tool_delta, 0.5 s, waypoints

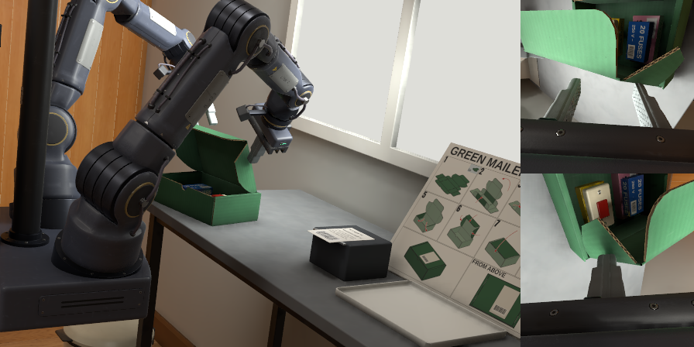R 33 367 1868, -26 81 52, -51 -57 64, 0. L -92 338 2018, 40 79 -45, -49 61 62, 61. Base. Camera 524, 3 21 98, 99 -13 0

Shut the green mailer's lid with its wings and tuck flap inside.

R529489514500493500501 L543515524501500500499 B500500500
